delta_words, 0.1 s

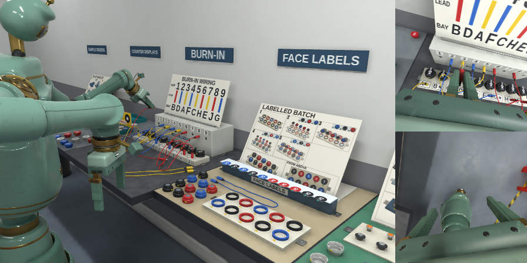R -221 371 731, -1 100 0, -20 0 -98, 110. L -237 318 1586, 53 71 46, 66 0 -75, 11. Base. Camera 528, 0 28 96, 100 1 0

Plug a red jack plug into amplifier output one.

R right 0 tipaway 0 L left 11 down 40 away 52 tipaway 0 close 11 B500500500
